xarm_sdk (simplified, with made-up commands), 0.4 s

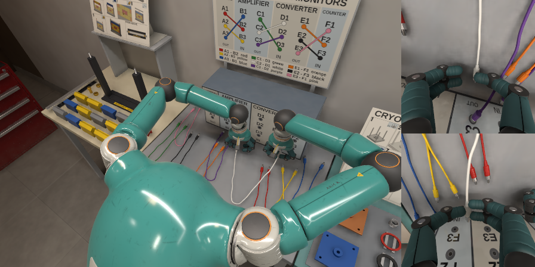R 495 -145 63, 12 1 -99, -5 100 0, 4, tips 0 -12 128, 12 8 130, -12 10 130. L 486 18 23, 12 1 -99, -32 95 -3, 18, tips 0 18 130, 12 -17 131, -12 -17 131. Base. Camera -114 -277 868, 51 44 -74, 56 -82 -10
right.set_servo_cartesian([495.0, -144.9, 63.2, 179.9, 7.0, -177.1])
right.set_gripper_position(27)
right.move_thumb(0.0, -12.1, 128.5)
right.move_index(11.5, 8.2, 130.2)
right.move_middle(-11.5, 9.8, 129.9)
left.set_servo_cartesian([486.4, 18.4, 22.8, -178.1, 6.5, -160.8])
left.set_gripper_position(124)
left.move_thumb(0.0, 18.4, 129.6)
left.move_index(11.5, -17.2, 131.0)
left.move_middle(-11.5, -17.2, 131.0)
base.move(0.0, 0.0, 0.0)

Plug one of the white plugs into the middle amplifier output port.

right.set_servo_cartesian([495.1, -144.5, 63.2, 179.9, 7.0, -177.1])
right.set_gripper_position(0)
right.move_thumb(0.0, -3.1, 123.2)
right.move_index(11.5, 0.2, 125.8)
right.move_middle(-11.5, 1.8, 125.8)
left.set_servo_cartesian([485.7, 35.4, 3.6, -178.0, 6.5, -160.5])
left.set_gripper_position(126)
left.move_thumb(0.0, 18.9, 129.6)
left.move_index(11.5, -17.5, 130.9)
left.move_middle(-11.5, -17.0, 130.9)
